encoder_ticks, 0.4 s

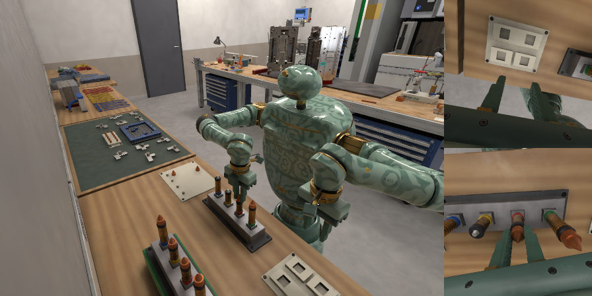R joints 104 4 -84 91 133 -118 -64, 445 48 131, 0 0 -100, -18 98 0, 21. L joints 126 69 -94 114 154 -130 94, 424 339 208, 0 -1 -100, 1 -100 1, 40. Torso joints 263. Base. Camera 865 565 700, -49 -73 -48, -82 57 -2
3234,2099,1091,3086,3562,707,1322,21,3478,2838,977,3349,3795,570,3118,40,263,0,0,2048

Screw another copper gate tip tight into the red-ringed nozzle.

3336,2098,974,3079,3587,860,1814,0,3478,2838,977,3348,3795,569,3117,40,263,0,0,2048
